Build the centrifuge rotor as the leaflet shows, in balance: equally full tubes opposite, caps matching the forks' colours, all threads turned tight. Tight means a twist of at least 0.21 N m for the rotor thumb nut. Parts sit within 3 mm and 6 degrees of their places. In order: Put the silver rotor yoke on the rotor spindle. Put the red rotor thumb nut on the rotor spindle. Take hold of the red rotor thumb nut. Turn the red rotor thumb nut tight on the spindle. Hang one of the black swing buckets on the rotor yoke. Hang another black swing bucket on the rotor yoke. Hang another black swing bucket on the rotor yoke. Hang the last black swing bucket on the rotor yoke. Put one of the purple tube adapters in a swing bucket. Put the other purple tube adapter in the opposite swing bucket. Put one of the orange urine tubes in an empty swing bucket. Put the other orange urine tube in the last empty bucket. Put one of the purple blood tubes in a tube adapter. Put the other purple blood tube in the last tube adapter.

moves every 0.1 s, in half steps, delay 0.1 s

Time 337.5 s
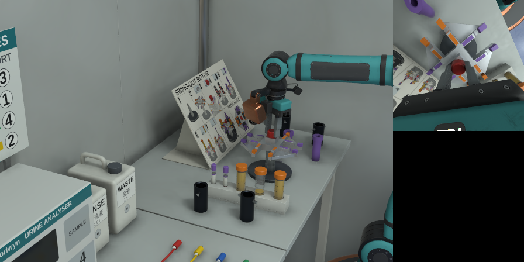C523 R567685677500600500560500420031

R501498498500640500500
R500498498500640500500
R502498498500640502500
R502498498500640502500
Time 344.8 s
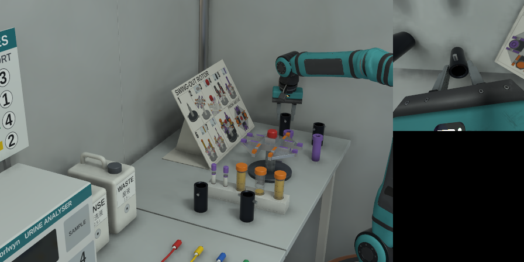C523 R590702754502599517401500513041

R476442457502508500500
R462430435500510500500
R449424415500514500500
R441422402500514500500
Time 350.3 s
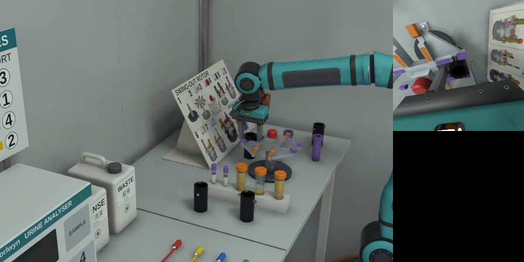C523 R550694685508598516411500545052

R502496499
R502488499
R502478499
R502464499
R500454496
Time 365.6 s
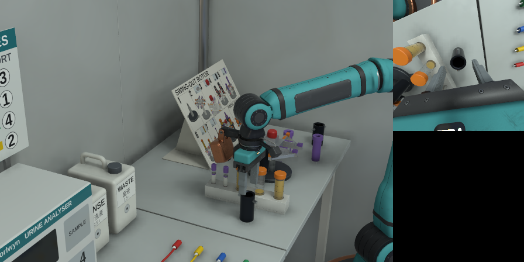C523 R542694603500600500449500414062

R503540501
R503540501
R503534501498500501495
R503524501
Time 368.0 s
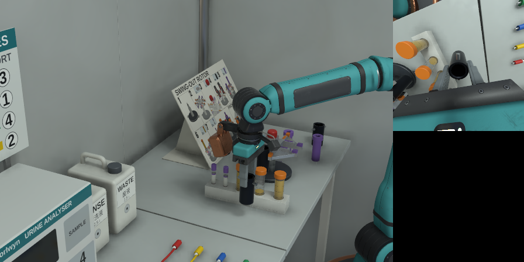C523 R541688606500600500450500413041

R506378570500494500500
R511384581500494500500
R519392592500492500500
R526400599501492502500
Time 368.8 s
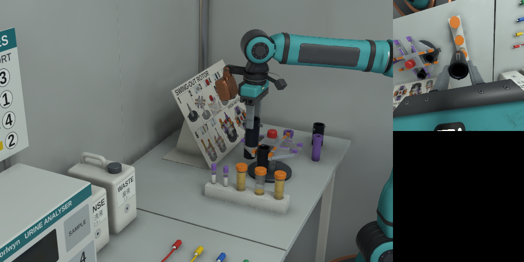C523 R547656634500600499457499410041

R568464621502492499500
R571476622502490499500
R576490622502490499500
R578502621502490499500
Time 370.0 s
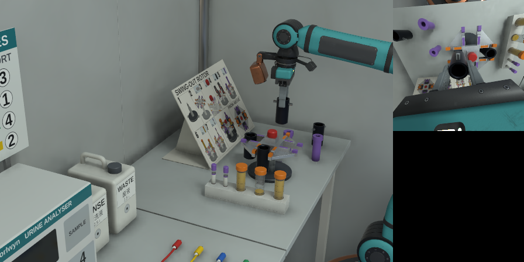C523 R576663688500600499472499404041

R497544534
R495530520
hold
hold
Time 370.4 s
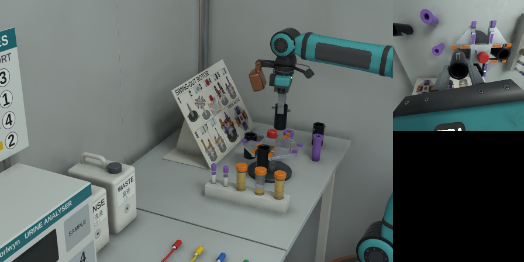C523 R576671694500600500475500403041

R500500500
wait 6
R501498498
hold
hold
R501502498
R501506498500498500500
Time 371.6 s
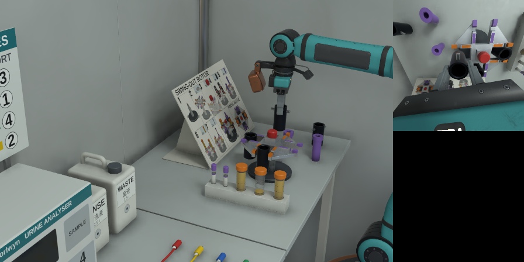C523 R575671694500600500475500403041

R501512498
R501514498
R501518498
R502522500
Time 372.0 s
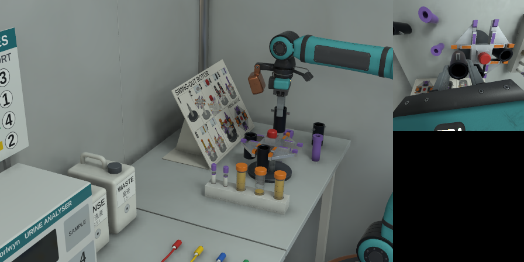C523 R575673693500600500475500403041

R502532500
R502540500
R501548498
R501552498
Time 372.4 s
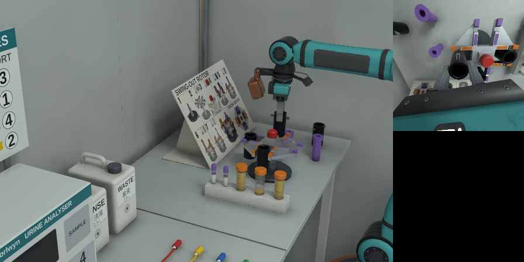C523 R575678693500600500475500403041

R501554498
R502552500
R502546500
R502536500
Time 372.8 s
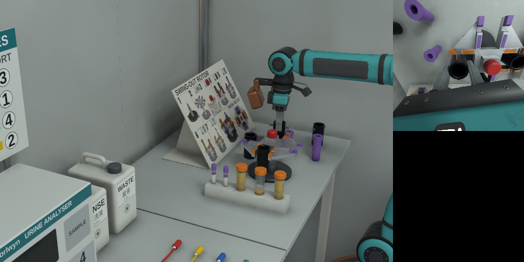C523 R575687693500600500475500403041

R502528500
R502520500
R502514500
R502510500
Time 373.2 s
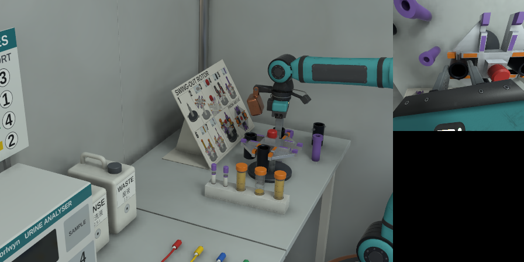C523 R575693693500600500475500403041

hold
hold
hold
R501502498500500500512
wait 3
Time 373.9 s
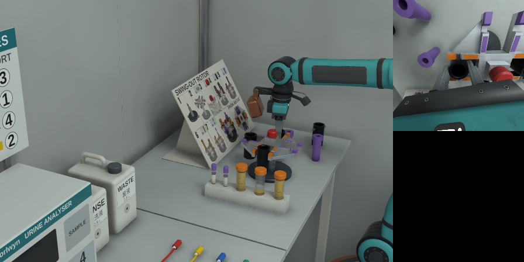C523 R575694693500600500475500403041

hold
hold
R500492500
R500484500
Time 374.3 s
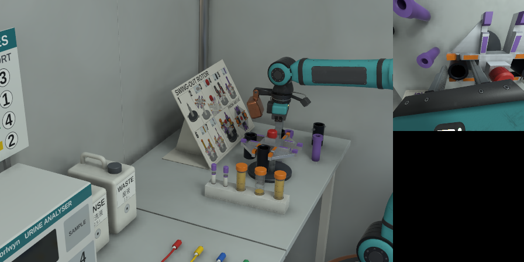C523 R575694693500600500475500403053

R502470500
R502458500
R509446504500496500500
R518438514500488500500
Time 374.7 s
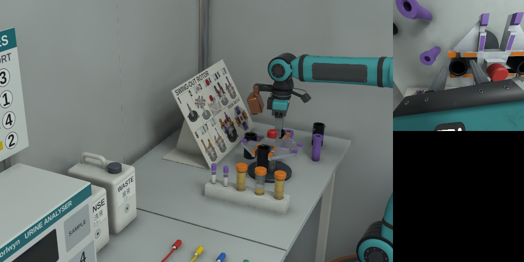C523 R575690693500600500475500403053

R536436530500476500509
R559438552500464500500
R581450567500458500500
R595472581502454500500
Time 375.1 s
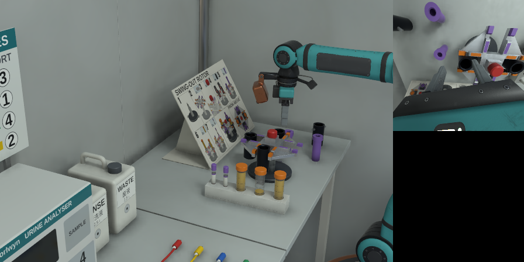C523 R581680699500600499489499401062

R602496586502452500500
R602520588502452500500
R600538587500452498500
R597552584500452498500
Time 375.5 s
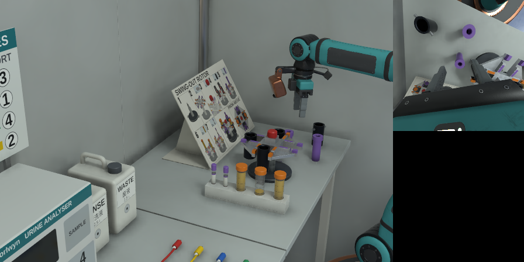C523 R596680712499600500515500401062

R591558579502454498500
R584560575502456499500
R574552566503462499500
R562544556501468498500
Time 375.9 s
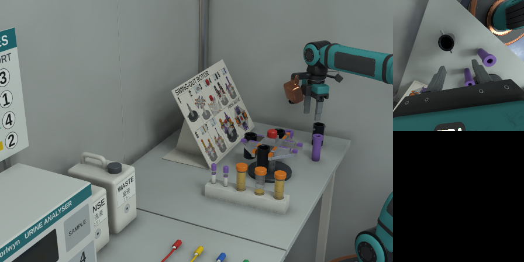C523 R609687723499600499536500407062

R548530544501476498500
R534520531501482498500
R522512519
hold
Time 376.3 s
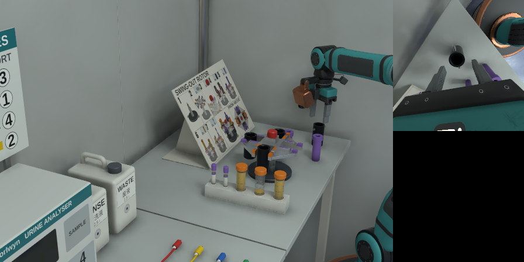C523 R618694732500600499551500414062

hold
hold
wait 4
R500506500
R500518500502498501500
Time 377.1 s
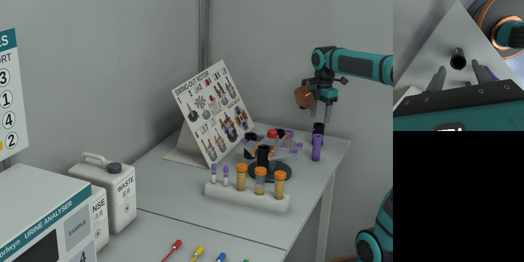C523 R618694733500600500552500415062

R500532500
R503540499
R503540499500500500500
R503536499500500500495
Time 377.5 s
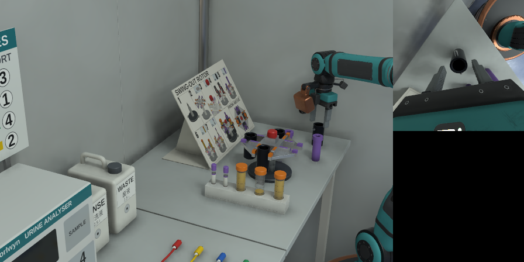C523 R618698733500600500553500415062

R501524498
R501516498
hold
hold
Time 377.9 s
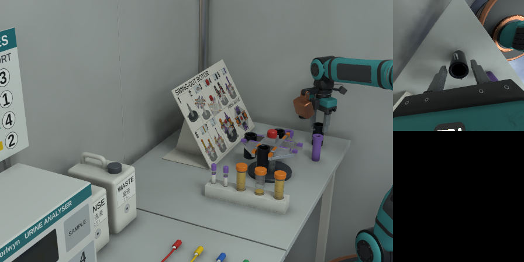C523 R618704733500600500553500415057

hold
R501498498500500500477
hold
hold
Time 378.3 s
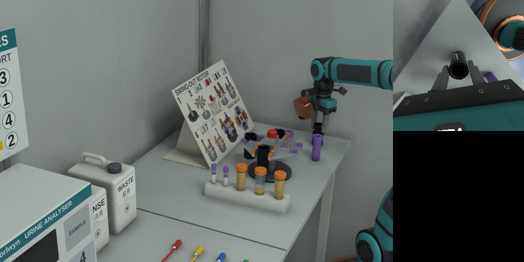C523 R618704733500600500553500415042

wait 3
R501488498500500500490
R501476498
R497456493500496500500
R492440486500492500500
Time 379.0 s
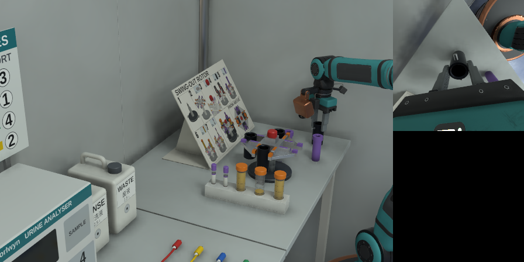C523 R618702733500600500553500415041

R480422471500486500500
R469410456500482500500
R457404438500478500500
R449404423500478500500
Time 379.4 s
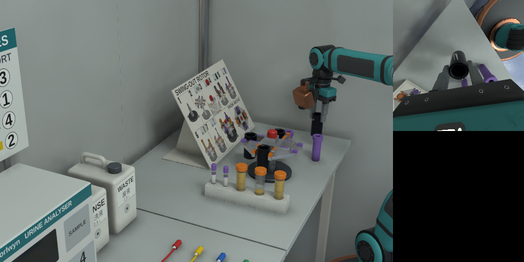C523 R615691729500600500559500419041

R443412409499476502500
R438420401499476502500
R437430396499474502500
R436438389499474501500
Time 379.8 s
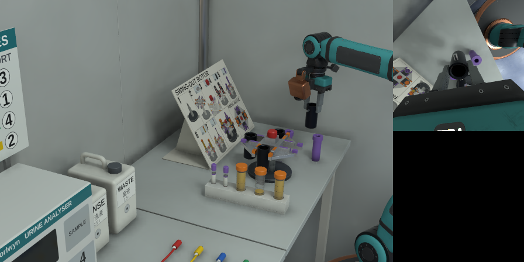C523 R606677715500600501569500428041

R437450385499472501500
R439458379499472501500
R440470377498472501500
R442480374498474501500
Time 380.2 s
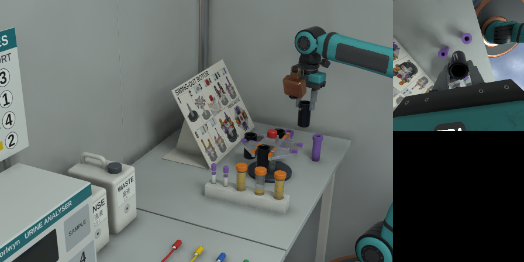C523 R597670699500600501578500437041

R449494378498474501500
R456504387497476502500
R465512404497478502500
R472514421497482502500
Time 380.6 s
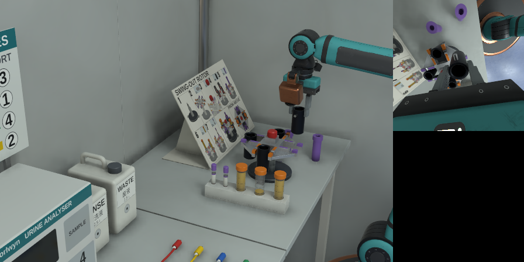C523 R588668678500600501587500451041

R481514444498488501500
R489512461498492501500
hold
hold
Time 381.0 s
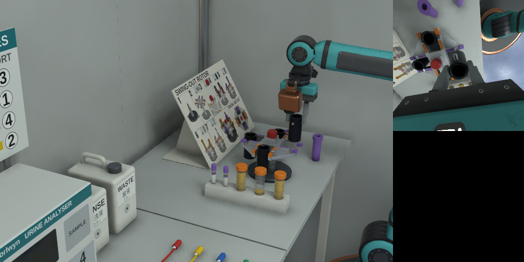C523 R584670670500600500590500456041

hold
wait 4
R499502498
R499506498501498502500
R502512499
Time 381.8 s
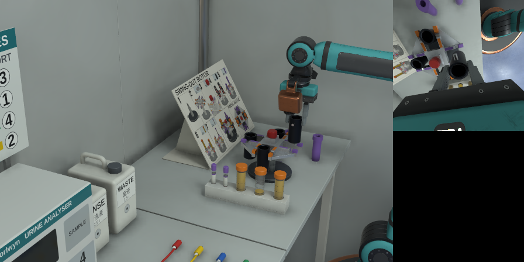C523 R584671668500600499590500457041

R502516499
R502520499
R502524499
R502530499
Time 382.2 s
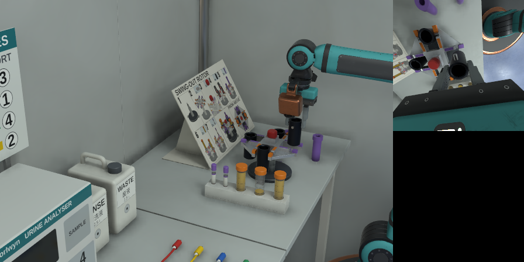C523 R584674668499600500591501458041

R502538499
R502548499
R502554499
R502556499
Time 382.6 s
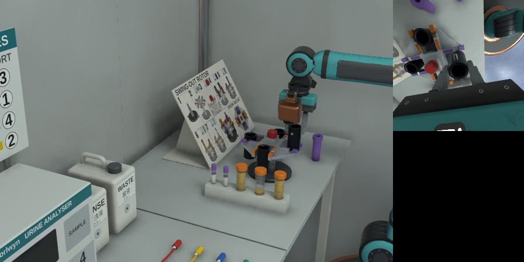C523 R584679668499600500591501458041

R502554499
R502546499
R502536499
R502528499
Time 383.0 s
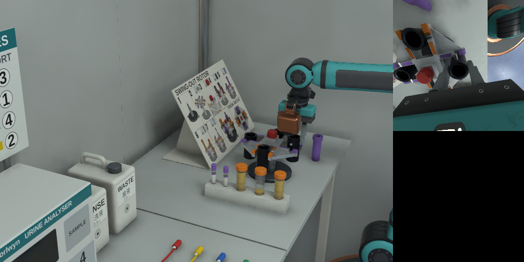C523 R584689669499600500591501458041

R499520498
R499514498
R502510499
R502506499
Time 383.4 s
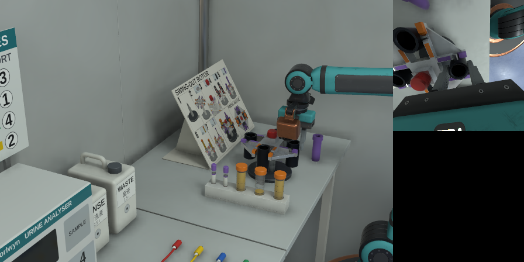C523 R584693668499600500591501458041

hold
hold
R502500499500500500511
hold
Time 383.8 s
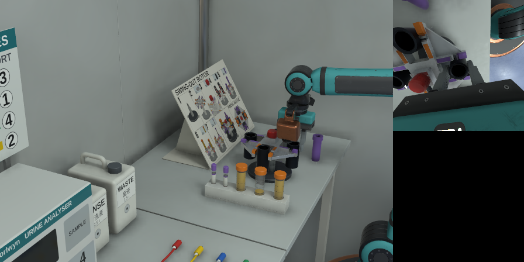C523 R584694668499600500591501458041

hold
hold
R500494500
R500484500
R500470500
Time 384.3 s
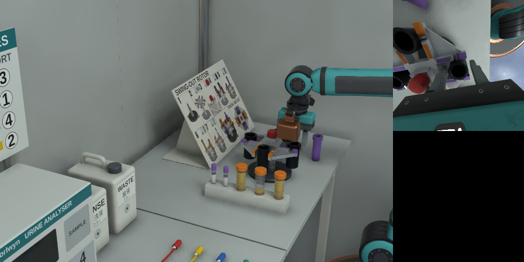C523 R584694668499600500591501458052

R502456499
R505448502500504500500
R508446507500512500500
R519448522500522500504
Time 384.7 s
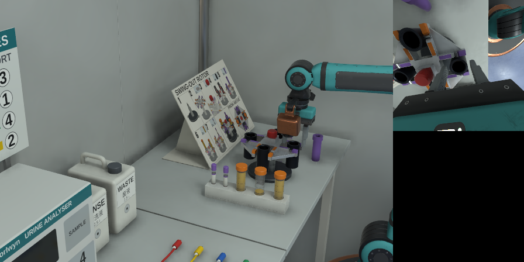C523 R584688669499600500591501458052

R533450540500532500500
R550460560500538500500
R562476575502544499500
R570496583501546497500
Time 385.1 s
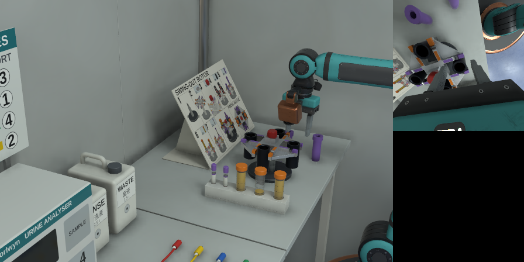C523 R588681674499600500583501445056

R575518589500548497500
R576532588502548499500
R574540584501546499500
R567538576503540497500
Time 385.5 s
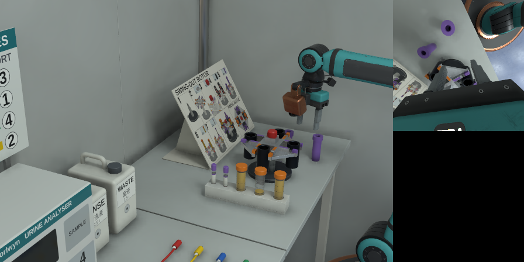C523 R599682687499600499567500426056

R556534564502534497500
R543526550503526499500
R533520535503518499500
R522512522
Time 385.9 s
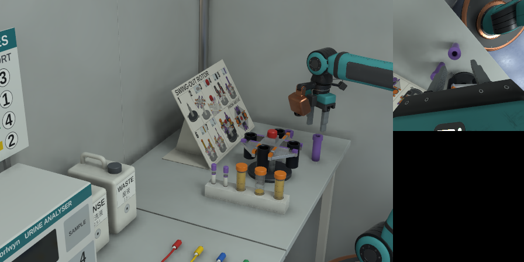C523 R608687698500600500550500413056

hold
R504502505501502498500
R502500501
hold
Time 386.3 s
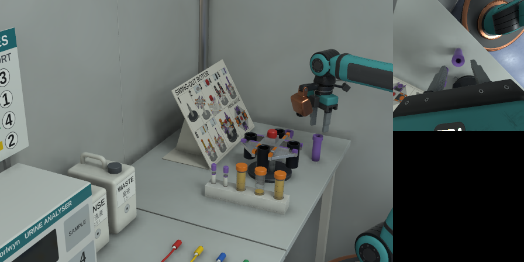C523 R611689701500600500546500411056

hold
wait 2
R500508500
R500518500499500502500
R500534500
